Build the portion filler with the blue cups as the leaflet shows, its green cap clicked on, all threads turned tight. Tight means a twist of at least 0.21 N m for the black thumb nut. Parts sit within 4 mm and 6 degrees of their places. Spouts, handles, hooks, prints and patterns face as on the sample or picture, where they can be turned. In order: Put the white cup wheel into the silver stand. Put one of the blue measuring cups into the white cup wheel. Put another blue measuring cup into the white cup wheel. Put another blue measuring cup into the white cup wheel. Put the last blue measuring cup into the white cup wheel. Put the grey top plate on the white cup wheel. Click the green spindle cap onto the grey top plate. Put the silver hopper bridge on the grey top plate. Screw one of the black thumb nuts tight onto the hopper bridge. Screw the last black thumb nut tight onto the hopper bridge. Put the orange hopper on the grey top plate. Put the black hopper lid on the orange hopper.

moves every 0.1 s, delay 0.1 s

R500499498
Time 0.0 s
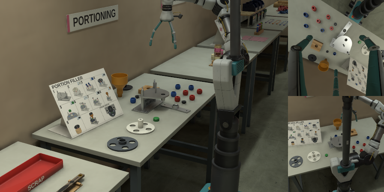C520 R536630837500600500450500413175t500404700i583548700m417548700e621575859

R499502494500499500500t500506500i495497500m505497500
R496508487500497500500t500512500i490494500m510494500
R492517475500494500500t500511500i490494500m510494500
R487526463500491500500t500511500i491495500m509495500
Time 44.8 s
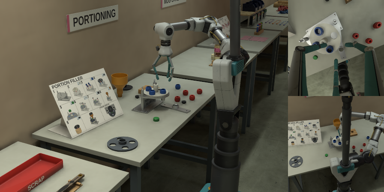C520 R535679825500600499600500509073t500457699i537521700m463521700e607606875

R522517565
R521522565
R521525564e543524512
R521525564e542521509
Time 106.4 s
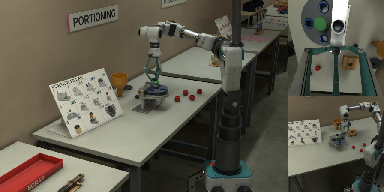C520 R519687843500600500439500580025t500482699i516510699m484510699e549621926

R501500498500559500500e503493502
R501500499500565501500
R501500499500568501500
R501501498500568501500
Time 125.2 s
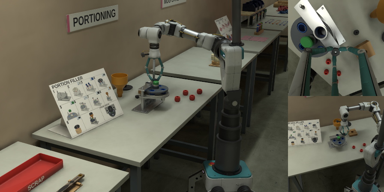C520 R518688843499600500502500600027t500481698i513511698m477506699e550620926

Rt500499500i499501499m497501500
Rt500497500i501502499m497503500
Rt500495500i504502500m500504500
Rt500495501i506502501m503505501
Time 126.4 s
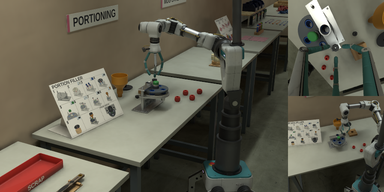C520 R517676844500600500487500599049t500469699i527515699m473515700e550616925

R468510524500476500500
R466528525500476500500
R469538522500476500500
R471542521500476500500
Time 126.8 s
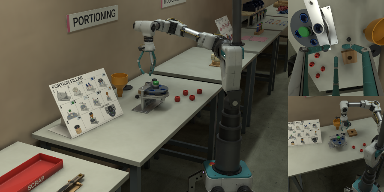C520 R508681851500600500464500593049t500469699i527515699m473515700e551618927

R473544519500475500500
R474546519500475500500
R476548517500476501500
R478549516500476501500
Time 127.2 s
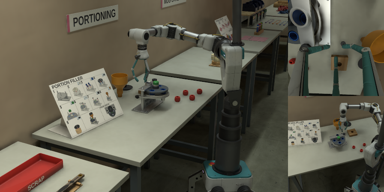C520 R499695857501600500440501580049t500469699i527515699m473515700e550626929

R481549514500476501500
R484548512500477501500
R490540507500481500500
R494531504500486501500e499512500
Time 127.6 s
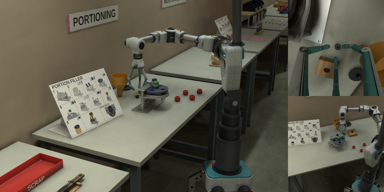C520 R492711862501600500421501562049t500469699i527515699m473515700e550634930

R499518501
R500509500500495501500
hold
hold
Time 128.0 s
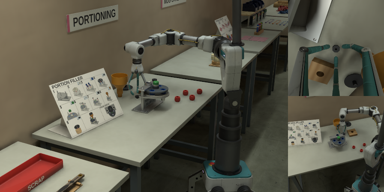C520 R491718863500600500415500553049t500469699i527515699m473515700e550637930

hold
R501499499
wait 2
R501504499t500504500i496498500m504498500
R501510499t500508498i490494497m511494497
R501514499501500500500t500501500i499500500m502499500
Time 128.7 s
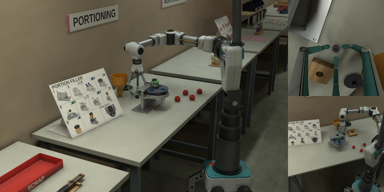C520 R491718863500600500415500553047t500470699i526515699m474515700e550637930

R501513499t500503500i496498500m504497499
R501508499t500499501i503502501m497502501
Ri501501501
Rm497502501
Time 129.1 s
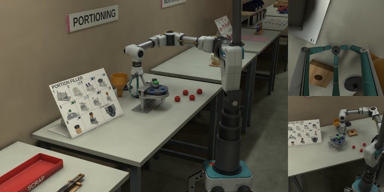C520 R491723863500600500415500553036t500475699i521512699m480511698e549639929

R501499499
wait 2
Rt500504500i496497500m504497500
hold
Rt500504500i496497500m504498500
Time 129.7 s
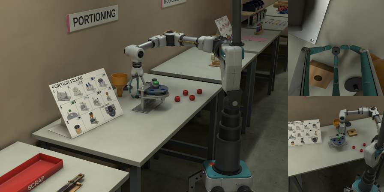C520 R491723863500600500415500553033t500477699i520511700m480511699e549639929

Rt500504500i495497500m504498500
Rt500504500m504498500
Rt500499500i499500500m501500500
Rt500505498i492496497m508496497
Rt500511496i485492494m515491494
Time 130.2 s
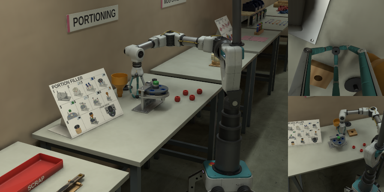C520 R491723863500600500415500553028t500479699i518510700m482510700e549639929

Rt500515495i480489492m519489492
Rm519489493
Ri482490493
hold
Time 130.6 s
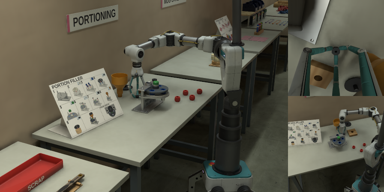C520 R491723863500600500415500553025t500481698i516509699m483510699e549639929

hold
R501489499500499500500
R501476499500497500500
R501457499500494500500
R502444498500490500500
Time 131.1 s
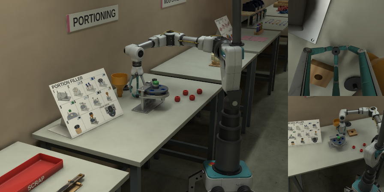C520 R491719863500600500414500551025t500481698i516509699m483510699e549637929

R503434492500487500500
R504431484500486500500t500512497i481491493m519488493
R506434471500485500500
R508441459500485500500e488472474
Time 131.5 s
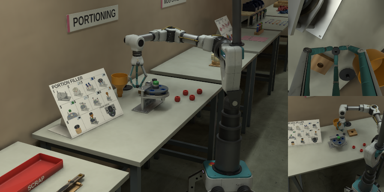C520 R491699860500600500408500539025t500481698i516509699m483510699e549629927

R509451447501485500500
R511460438500486500500
R512470433500486500500
R512477430500485500500
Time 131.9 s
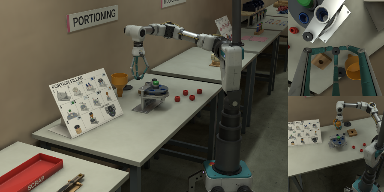C520 R494685847500600500403500526025t500481698i516509699m483509699e545622918

R513483428500485500500
R512487428500485500500
R512494430499486501500
R511501437499487501500e489497452
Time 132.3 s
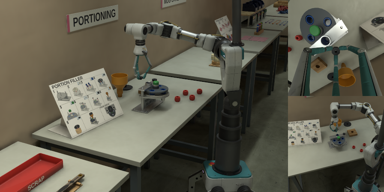C520 R497679824500600500400500509025t500481698i516509699m483509699e539619901

R509509454499490501500e492501465
R506513472500493500500e495505479
R503512487
R502509495
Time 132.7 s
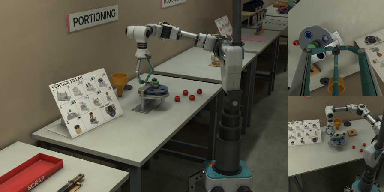C520 R500681807500600500400500497025t500481698i516509699m483509699e536618888

hold
hold
hold
hold
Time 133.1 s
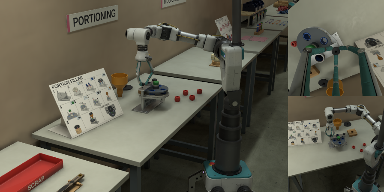C520 R500683806500600500400500496025t500481698i516509699m483509699e535620888

hold
R500501500
R500503500
R500505500
R501505499
R501505499
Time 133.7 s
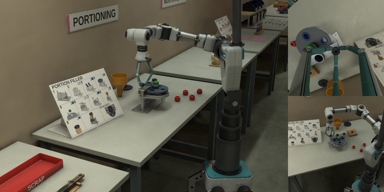C520 R500684807500600500400500496025t500481698i516509699m483509699e535620888

R501505499
R501505499
R501505499
hold
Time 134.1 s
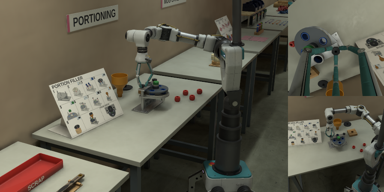C520 R500686806500600500400500496025t500481698i516509699m483509699e535621888

Ri481492493m519489492
hold
hold
R501500500500521500500
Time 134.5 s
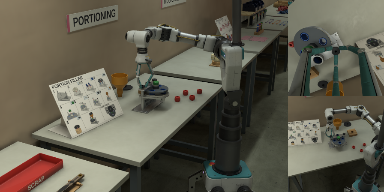C520 R500687806500600500400500496025t500481698i516508699m483509699e535622888

R500500500500542500500
R500500500500560500500
R500500500500566500500
R500500500500568501500
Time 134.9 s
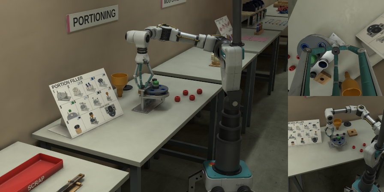C520 R500687807500600500407500538025t500481698i516508699m484509699e535621888

R500500500500569501500e501494500
R501500500500569500500t500513496i480494493m518489493
R501501500500569500500
R501501500500569500500
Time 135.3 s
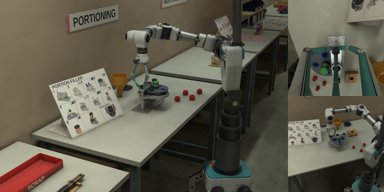C520 R500687807500600500459500591025t500481698i516508699m484509699e535619888

R501500500500568500500e501492499
R501500500500568500500
R501500500500568500500
R501501500500569500500
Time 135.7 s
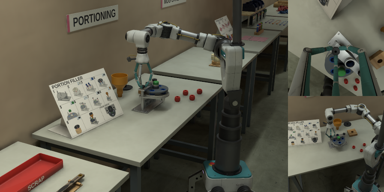C520 R500687807500600500532500595025t500481698i515509699m483509699e536617888

R502500500500565500500
R502500500501548500500
Ri482492494
hold
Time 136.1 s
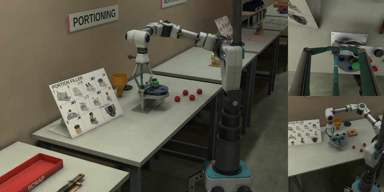C520 R500687807500600500583500555025t500481698i515509699m483509699e537615889

hold
hold
R501500500500500500500
R501500498t500506498i491496497m510494497
R501499495t500499500i500500501m500500501
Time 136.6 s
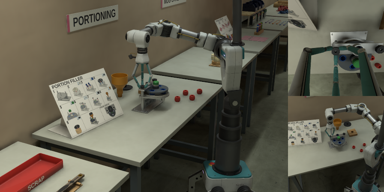C520 R500687807500600500586500551025t500481698i515509699m483509699e537615888

R501499491i501500500m499500500
R501499486t500499500i501501500m499500500
R505499483t500498500i500500499m498501499
R512499483t500497500i499499499m497502500
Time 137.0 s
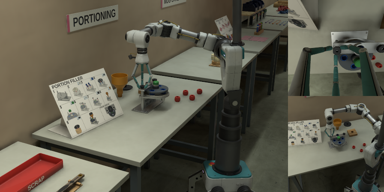C520 R500687805500600500586500550032t500479698i522513700m481510699e536615887

R517499482t500491501i503502499m492505501
R517499479i499503499
R511499474t500494501i495502498m495503500
R501499472i492499498m498502500
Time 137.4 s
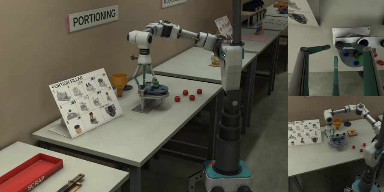C520 R504687800500600500586500551053t500470699i534519700m474514700e536614883

R490499475i492496498
R480499483t500499500i493493498
R476499496i495491499
R477499509
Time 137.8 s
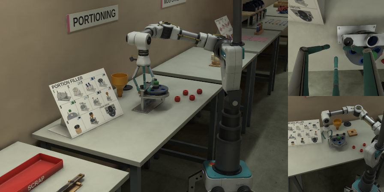C520 R499687793500600500586500550048t500468700i523516698m473516700e535615874

R485500519i502496501
R496499524i504499501
R506499523i505502502
R515499518i504504501e503496523
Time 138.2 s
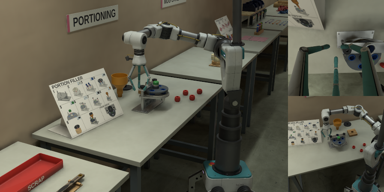C520 R496687799500600500586500551047t500468700i524511698m473516700e535616878

R520499509i503506501e503494515
R524499501i502508501e502496509
R523499490i500508501e501496498
R519499482i496507500e499500490
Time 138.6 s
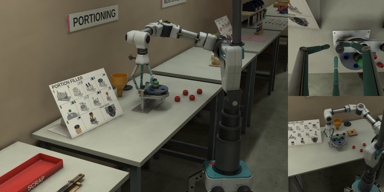C520 R501687803500600500586500551054t500468700i533514700m473516700e536614884

R511499475i493504500
R502499472i491501499
R490499475i492497499
R480499484i495495499
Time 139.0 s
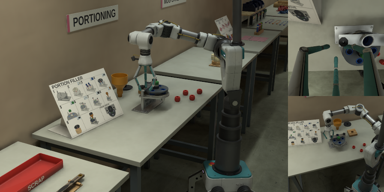C520 R504687796500600500586500551054t500468700i528523700m473516700e536614880

R476499496i498495499
R477500509i501496500
R484500519i504496501
R495500525i507497502
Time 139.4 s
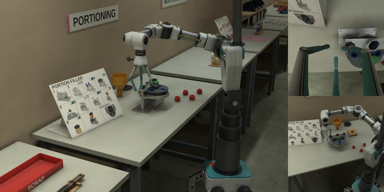C520 R497687794500600500586500551046t500468700i518516698m473516700e536615874

R506500524i512499502
R515500520i513504502
R521499511i510508502
R524499502i507508502
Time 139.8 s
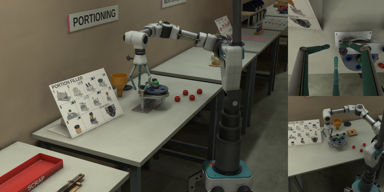C520 R498687802500600500586500551050t500468700i529509699m473516700e536615882

R523499492i503507501
R518499483i498505500
R509499477i495503500
R500499474i493501499
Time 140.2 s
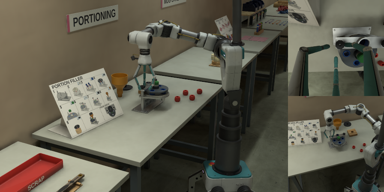C520 R504687800500600500586500551056t500468700i535520701m473516700e536614884

R489499477i492497499
R480500484i493494499
R475499496i494492499
R476500509i497492499
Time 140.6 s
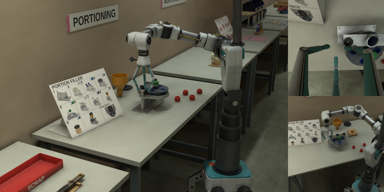C520 R501687793500600500586500551051t500468700i523523699m473516700e536615876

R483500520i503494500
R495500525i506496500
R506500525i510498502
R515500520i511503502
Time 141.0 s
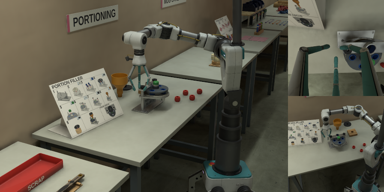C520 R496687798500600500586500551045t500468700i521509697m473516700e535616877

R520500512i509507502
R524499502i506507502
R522499492i502506501
R519499483i498505500
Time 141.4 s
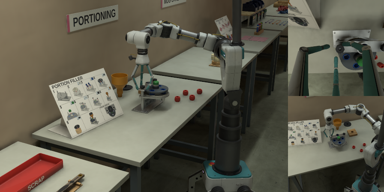C520 R502688802500600500586500551056t500468700i537513700m473516700e536615884

R511499476i494504500e499498482
R501499472i489503499e499498476
R490499475i486499499e498502474
R479499483i487494498e498504479
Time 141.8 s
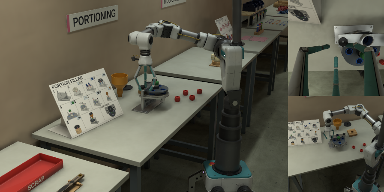C520 R504688796500600500586500551058t500468700i534524701m473516700e536614880

R475499496i491492498e497507489
R476499509i495493499e499505501
R484500519i501495500
R494500524i505497501
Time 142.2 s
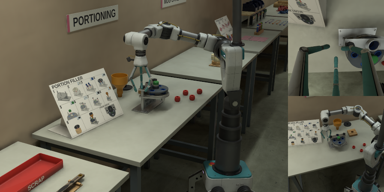C520 R497687794501600500586499551045t500468700i516516697m473516700e535615875

R505500526i511498502
R514500526i514504503
R516500522i513509504
R513499513i510511503
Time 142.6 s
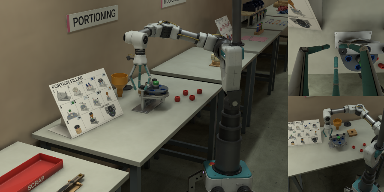C520 R497688802500600500586500551048t500468700i526507698m473516700e536615882

R508499505i504508501
Ri498502500
Ri496499499
hold
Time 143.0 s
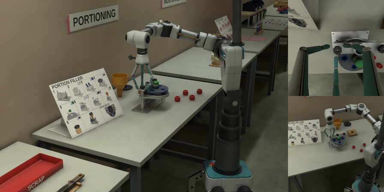C520 R500688805500600500586500551053t500468700i530517700m473516700e536614887

hold
hold
R501498496
R503498492
R509498489
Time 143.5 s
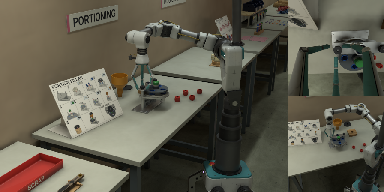C520 R500688804500600500586500551051t500468700i528516700m473516700e536614886

R515499488
R516499484i498500500
R513499480i496499500
R504499475i494498499
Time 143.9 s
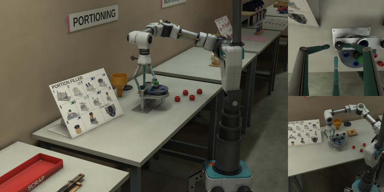C520 R504688800500600500586500551055t500468700i533519701m473516700e536614883

R495499474i492496499
R484499480i492493498
R477499489i494491498
R475499503500500501500i498491499
